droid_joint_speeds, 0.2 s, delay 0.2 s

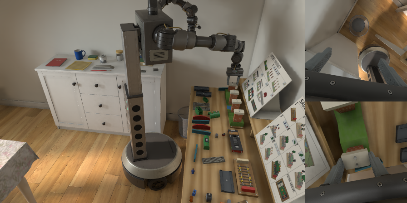R joints 82 4 -110 52 -69 6 73, 619 -122 914, 0 0 -100, -93 38 0, 56. L joints -56 131 32 106 -55 13 140, 481 440 1059, 0 0 -100, 0 -100 0, 110. Torso joints 855. Base. Camera -239 -1440 1716, 15 83 -54, 98 -20 -3

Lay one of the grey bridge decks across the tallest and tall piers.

[0.00, 0.00, 0.00, 0.01, 0.00, -0.01, 0.01, 0.40, 0.00, 0.00, 0.00, 0.01, 0.00, 0.00, 0.00, 0.00, 0.000, 0.000, 0.000, 0.00]
